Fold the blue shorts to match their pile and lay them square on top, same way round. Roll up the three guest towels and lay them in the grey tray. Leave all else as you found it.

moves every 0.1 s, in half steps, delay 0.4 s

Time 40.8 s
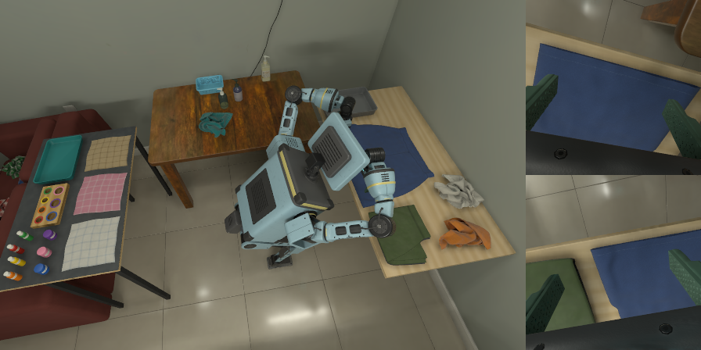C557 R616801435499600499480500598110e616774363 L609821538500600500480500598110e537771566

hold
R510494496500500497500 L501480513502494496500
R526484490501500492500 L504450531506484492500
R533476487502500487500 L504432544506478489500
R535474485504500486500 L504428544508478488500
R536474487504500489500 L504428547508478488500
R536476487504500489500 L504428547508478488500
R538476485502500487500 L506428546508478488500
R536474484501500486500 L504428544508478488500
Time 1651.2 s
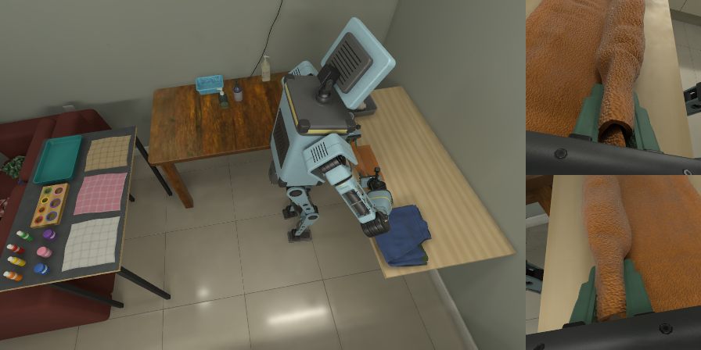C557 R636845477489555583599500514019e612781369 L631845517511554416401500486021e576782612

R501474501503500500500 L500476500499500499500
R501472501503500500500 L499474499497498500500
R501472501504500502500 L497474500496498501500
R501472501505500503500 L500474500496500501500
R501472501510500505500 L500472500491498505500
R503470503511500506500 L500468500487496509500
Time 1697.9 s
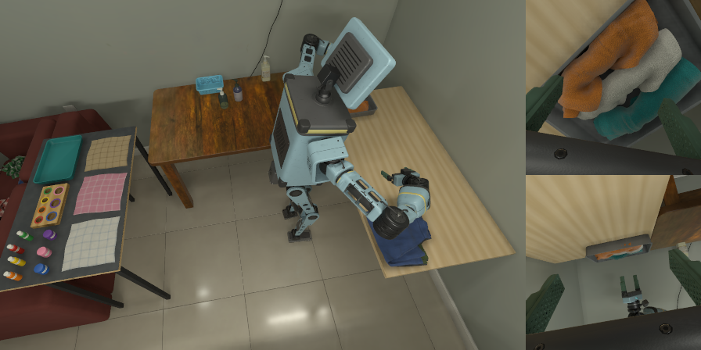C557 R656794447489557581401500486110e610738352 L634802605500600500428500569100e562732629

L514514507500468500500
L511516506500468500500
L511516506500470500500
L510516505500472500503
L508516503500472500500
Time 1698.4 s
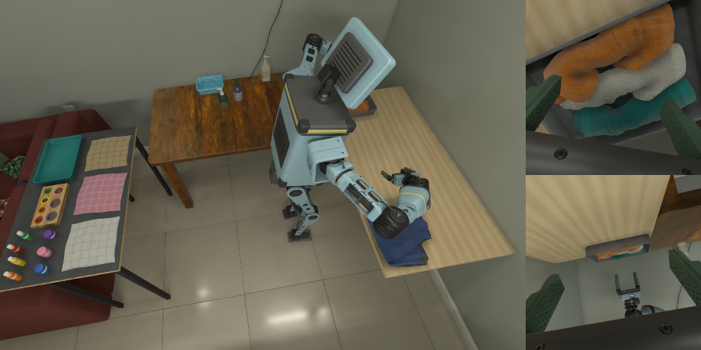C557 R656794447489557581401501486110e610737352 L637806607500600500409500542104e566732629

L510514505500474500500
L510514505500476500500
L508516503501478499500
L505514503501480499500
L504514504500480500500
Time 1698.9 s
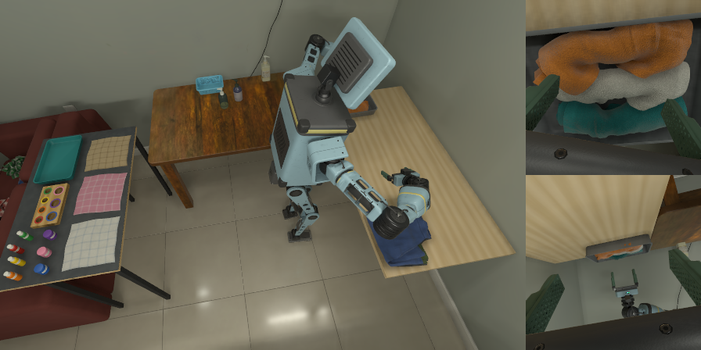C557 R656794447489557581401500486110e610737352 L640810609499600500401499514107e569733628

L507512505499482499500
L505512503500486500500
L501506501500492500500
L500502500
hold
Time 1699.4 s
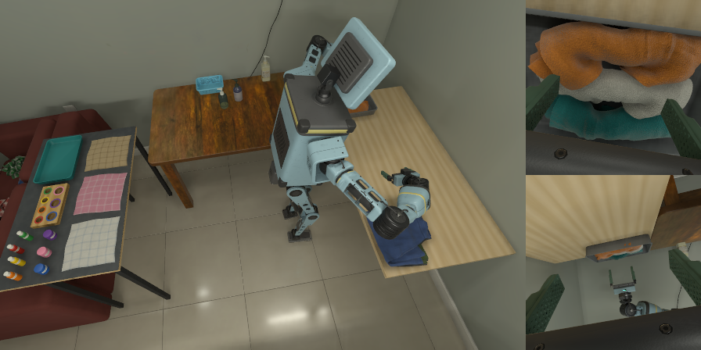C557 R656794447489557581401500486110e610737352 L642814610499600500400499493107e572734627

hold
L500510500
L499520499
L497526500e509500498
L497528500
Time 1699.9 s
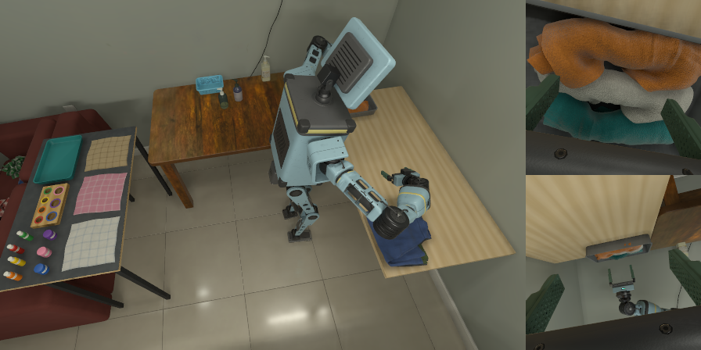C557 R656794447489557581401500486110e610737352 L643816610500600500401500486107e572734627

L497530500
L497532500500500500503
L497532500
L497530500e500520500
L497526500
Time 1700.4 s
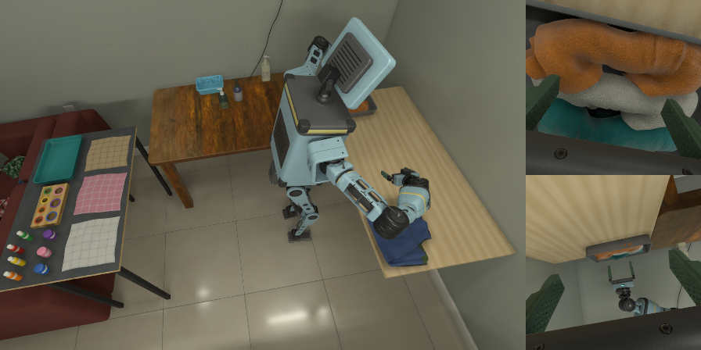C557 R656794447489557581401500486110e610738351 L642822610500600500401500486107e574735626

L497520500
L499510499
hold
hold
hold
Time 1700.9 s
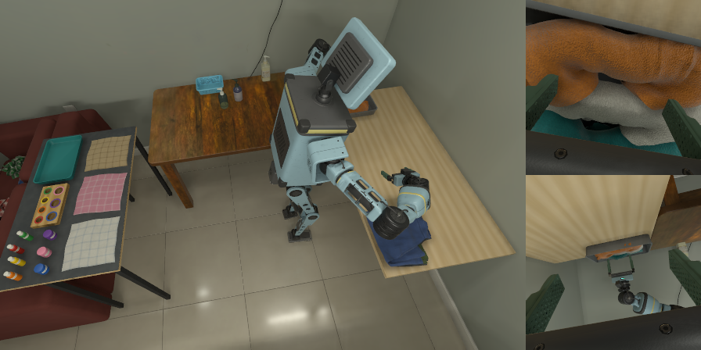C557 R656794447489557581401500486110e610738351 L641830610500600500401499486110e575739626

L501502501
L503508500501500499500
L501512499
L500512500
L500510500
L500510500
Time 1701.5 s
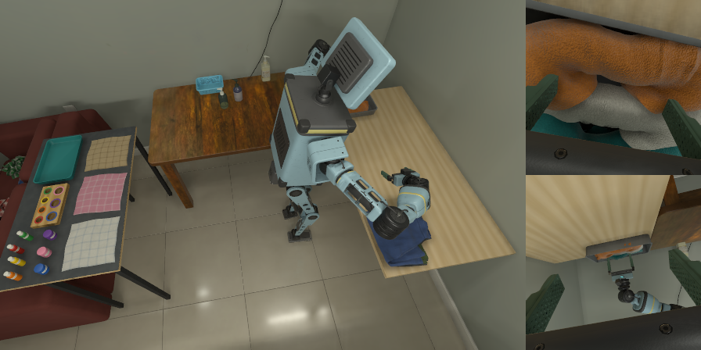C557 R656794447489557581401500486110e610738351 L641831610500600500401500486110e575739626

L500512500
L500512500
L500510500
L500510500
L499512501
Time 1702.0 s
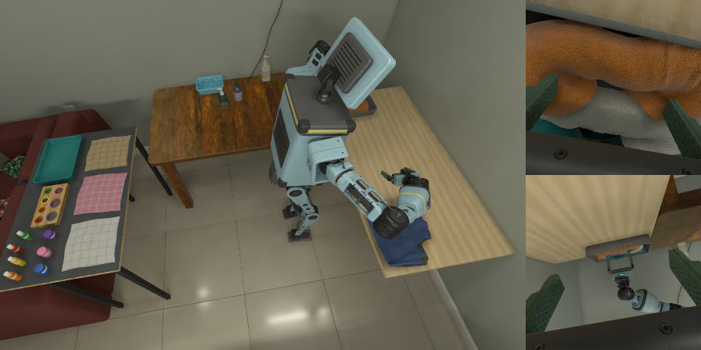C557 R656794447489557581401500486110e610738352 L642835610500600500401500486110e577740625

L499512501
L501512501
L501512501
L499512501
L499512501
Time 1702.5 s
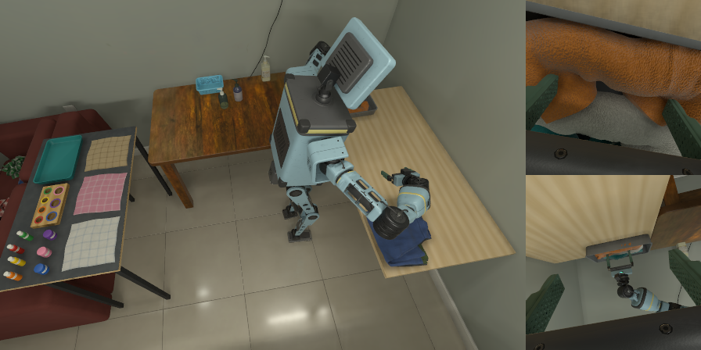C557 R656794447489557581401500486110e610738351 L641838610500600500401500486110e578742625

L500512503
L500512503
L498512504
L500514506
L498514507
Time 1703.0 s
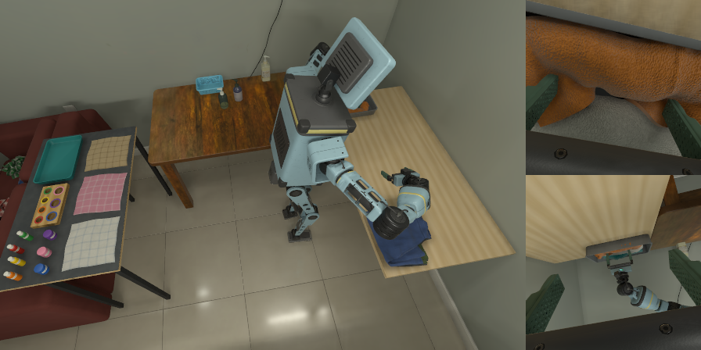C557 R656794447489557581401500486110e610738351 L641841610500600500401501486110e578743625

L498516507
L497516508
L497516508
L496516511
L495516512500498503500
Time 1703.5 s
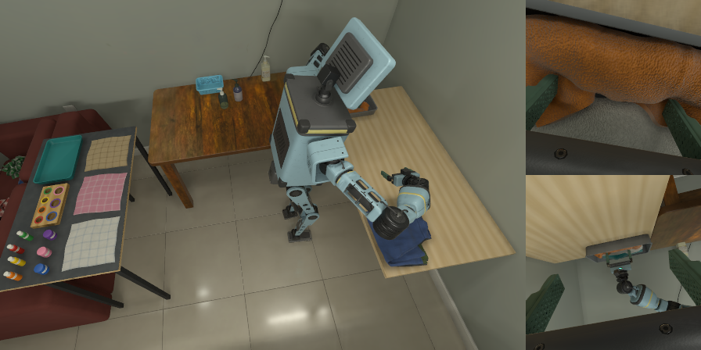C557 R656794447489557581401500486110e610738352 L642843611501600500401501486110e579744624

L493516514
L493514514
L501502499500500500500
hold
R501500501 L500506500
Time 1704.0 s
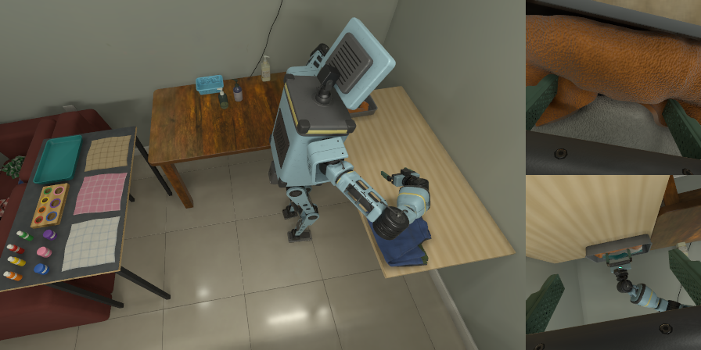C557 R656795447489557581401500486110e610738352 L642844612502600500401502487110e579745624

hold
hold
hold
L499502501498498507500
L497496500498498510500
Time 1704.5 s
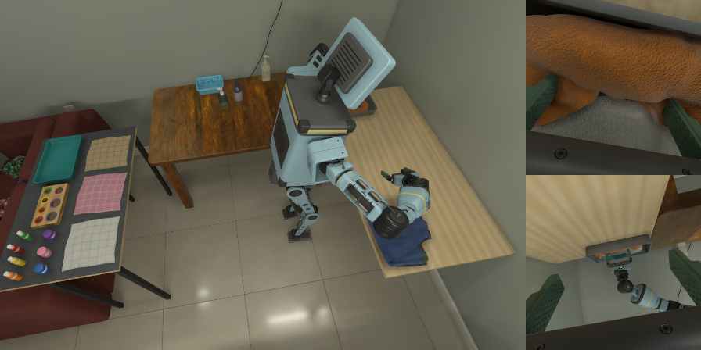C557 R656795447489557581401500486110e610738352 L642843613503600500401503487110e578744625

L499492499
L499486499
L499480499
L499476499
L500470497
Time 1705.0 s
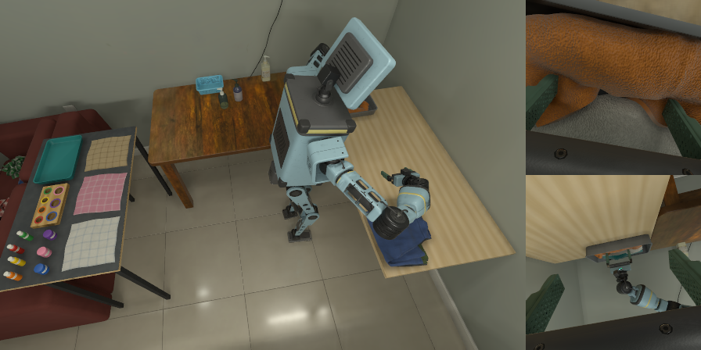C557 R656795447489557581401500486110e610738351 L642842612500600500401500486110e579744624

L503464497
L500460497
L500456497
L502454496
L502452493
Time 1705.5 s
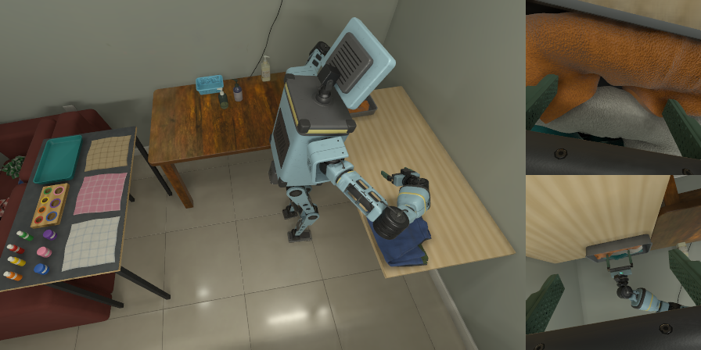C557 R656794447489557581401501486110e610738351 L642836612499600499401499486110e577742625

L502452490
L502450487e496480501
L502450485
L503450482
L503454479
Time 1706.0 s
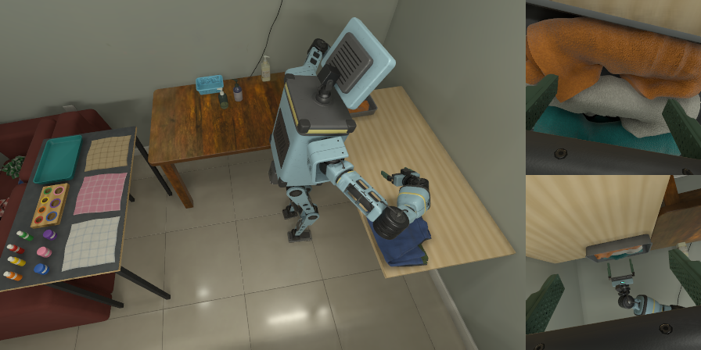C557 R656795447489557581401500486110e610738351 L642823610499600500401499486110e574738627

L504456478
L504462480
L503468482
L502476485
L502484490
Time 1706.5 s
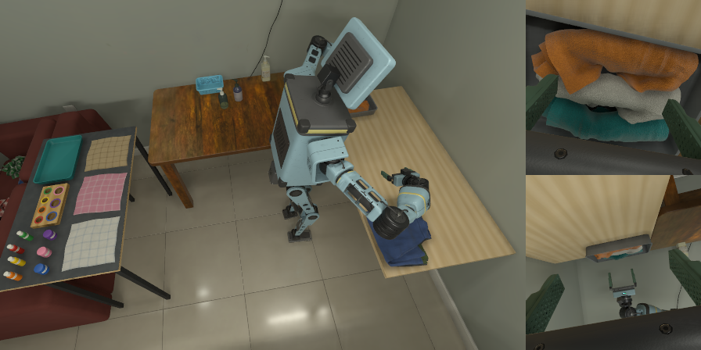C557 R656795447489557581401500486110e610738352 L643809606499600500401499486110e572734627

L502492496
hold
hold
hold
L508502503501506499500
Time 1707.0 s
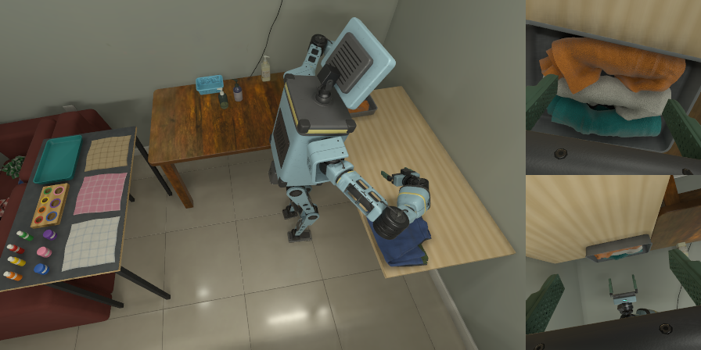C557 R656795447489557581401500486110e610738352 L644802602499600500401499486110e573732627

L517504507501512499496
L519504510500516500500
L521506511500518500500
L521506511500520500497
L521508511500520500494
L523508511500520500500
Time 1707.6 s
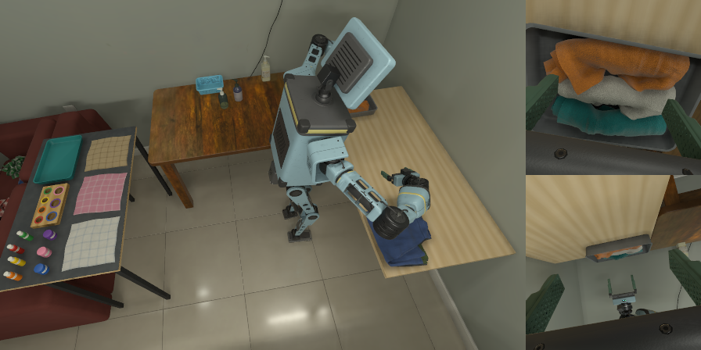C557 R656795447489557581401500486110e610738352 L645802602500600500400500491106e574732626

L525510513500522500497e522496491
L525510513500524500500
L525510513501524499497
L523512511501524499500
L522514513500524500496
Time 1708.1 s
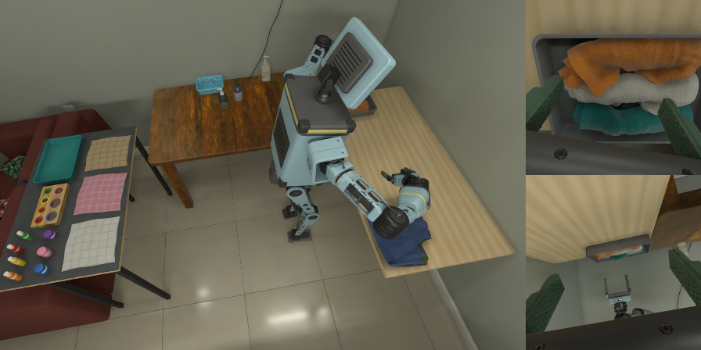C557 R656795447489557581401500486110e610738351 L652804606499600500401499512097e580732624

L523514511500524500500
L523514511500526500497
L523518511500526500500
L521518511500524500497
L519520510500524500500
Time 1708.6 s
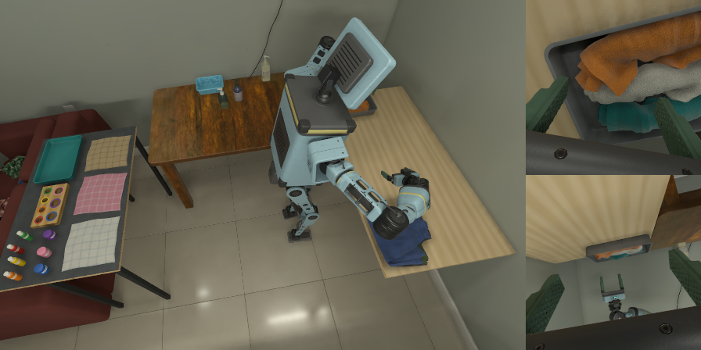C557 R656795447489557581401500486110e610738351 L659808609500600500406500534090e586733621

L518520511500522500497
L518520508500522500500
L518518508500520500497
L515518508500520500500
L512518508501518499500
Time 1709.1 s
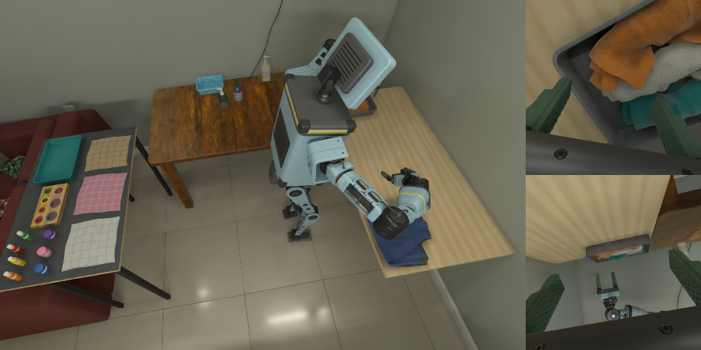C557 R656795447489557581401500486110e610738351 L664812612500600500416500554084e590735619

L511518506501516499500
L510516505500514500500
L507510502500510500500
L503504500500504500497
L500500500500500500497
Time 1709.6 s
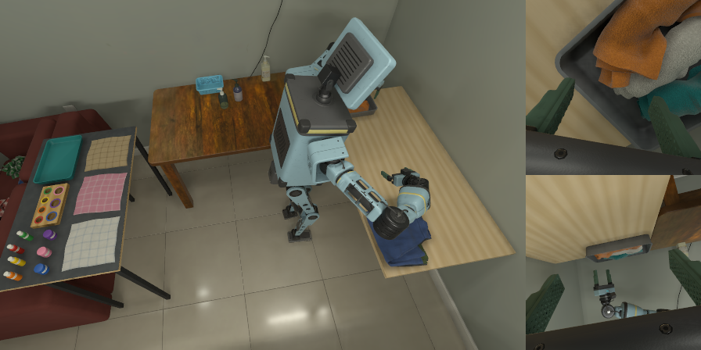C557 R656795447489557581401500486110e610738351 L668817614500600500428500569078e595739616

hold
hold
hold
L500508503
L498516504500502500500
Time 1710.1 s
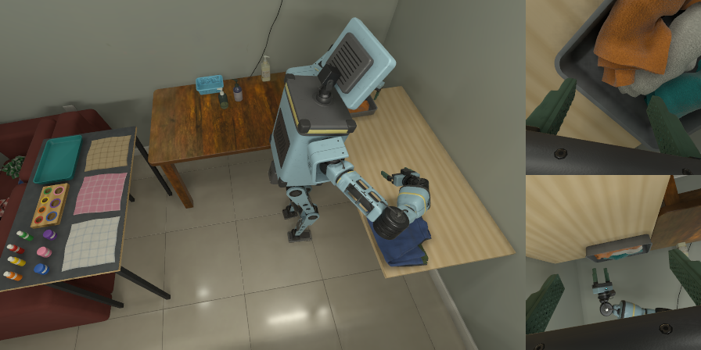C557 R656795447489557581401500486110e610738351 L670820615500600500433500574075e597740615

L497520503500504500500
L500522503500506500497
L500524503500506500497
L498526504500506500500
L498528504500504500500
L499530501500504500500
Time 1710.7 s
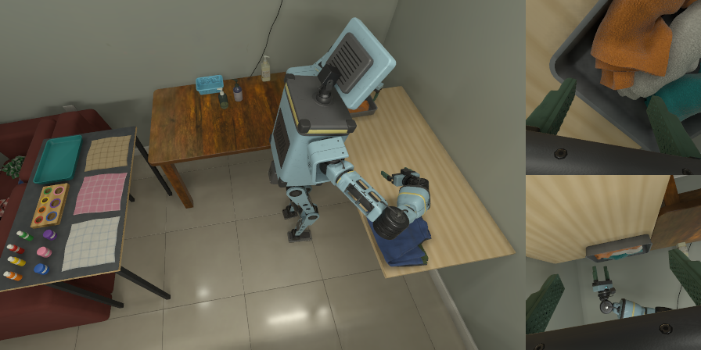C557 R656795447489557581401500486110e610738351 L669823616500600500435500576075e597742615

L499528501500504500500
L499526501500504500500
L499526499500504500500e506508492
L500524500500502500497e506506492
L499520501500502500500
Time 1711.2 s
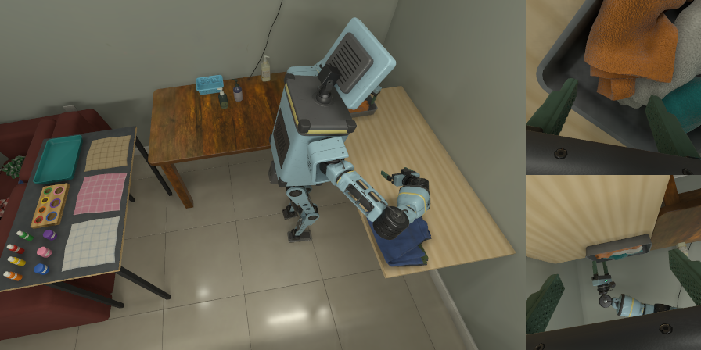C557 R656795447489557581401500486110e610738351 L669831616500600500439500579072e598746613

L499520501500502500500
hold
L500502500
hold
hold
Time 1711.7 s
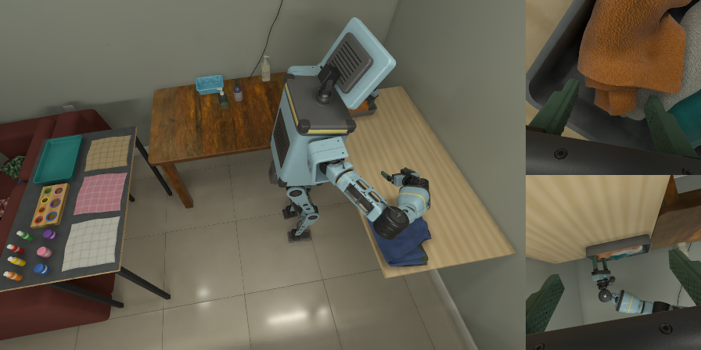C557 R656795447489557581401500486110e610738351 L669838617500600500441500580069e600749612

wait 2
L502500496500502500497
L503502492500508500500
L505502490500512500500
L505502490500512500494
L505502490500510500488
L505504490500510500500
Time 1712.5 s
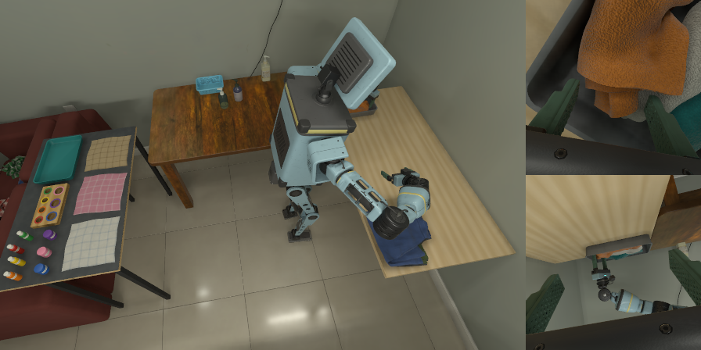C557 R656795447489557581401500486110e610738351 L669838616500600500442500581066e600749611

L506504492500510500493
L505504490500510500500
L502504490500510500500
L502506490500510500494
L503506492500510500500
